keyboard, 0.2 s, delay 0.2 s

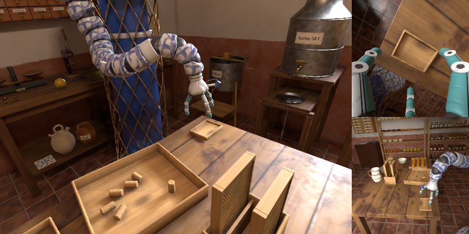R 104 439 861, 19 98 -10, -67 5 -74, 134, tips 0 -75 147, 65 38 147, -65 38 147. Camera 539, -3 48 88, 100 5 0

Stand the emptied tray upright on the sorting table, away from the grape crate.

> a5 r6 w5 k1 l2 x1
